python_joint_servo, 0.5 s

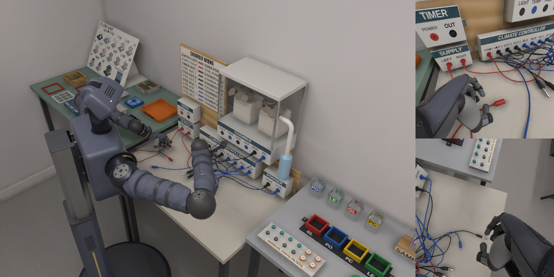R joints 112 63 -106 132 -88 83 -16, 414 -201 1030, 18 60 -78, 0 -79 -61, 9, tips 18 30 106, 18 64 108, 7 43 74, -10 40 66, -22 39 60. L joints -11 78 -27 128 -163 33 -84, 412 268 844, 13 -48 -87, -97 -25 0, 9, tips 18 -30 106, 18 -64 108, 6 -44 75, -10 -40 66, -21 -39 60. Torso joints 703. Base. Camera -143 -1208 2133, 39 69 -61, 88 -48 1
right.servo_j([1.960, 1.103, -1.856, 2.302, -1.528, 1.445, -0.281])
right.gripper.move(0.009)
right.move_thumb(0.018, 0.030, 0.106)
right.move_index(0.018, 0.064, 0.108)
right.move_middle(0.007, 0.043, 0.074)
right.move_ring(-0.010, 0.040, 0.066)
right.move_little(-0.022, 0.039, 0.060)
left.servo_j([-0.194, 1.353, -0.463, 2.239, -2.837, 0.577, -1.464])
left.gripper.move(0.009)
left.move_thumb(0.018, -0.030, 0.106)
left.move_index(0.018, -0.064, 0.108)
left.move_middle(0.006, -0.044, 0.075)
left.move_ring(-0.010, -0.040, 0.066)
left.move_little(-0.021, -0.039, 0.060)
torso.move(0.703)
base.move(0.000, 0.000, 0.000)

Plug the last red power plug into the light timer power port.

right.servo_j([1.959, 1.103, -1.856, 2.304, -1.530, 1.444, -0.280])
right.move_thumb(0.017, 0.030, 0.106)
right.move_index(0.017, 0.064, 0.108)
right.move_little(-0.021, 0.039, 0.059)
left.servo_j([-0.118, 1.122, -0.535, 2.163, -2.847, 0.654, -1.642])
left.move_thumb(0.018, -0.030, 0.107)
base.move(0.000, 0.000, -0.001)
